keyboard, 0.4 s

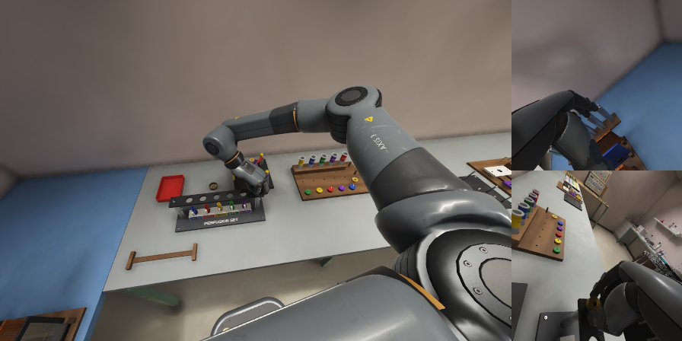R 4 506 367, 5 100 -3, 91 -6 -41, 15, tips 15 32 123, 25 66 125, 6 61 123, -13 41 58. L -663 365 27, 0 100 0, 100 0 7, 96, tips 17 13 122, 29 -106 123, 6 -107 125, -18 -107 121. Base. Head -17 48. Camera 651, 0 74 67, 100 0 0

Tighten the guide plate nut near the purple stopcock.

R> d1 f1 i1 e49 l1 x14
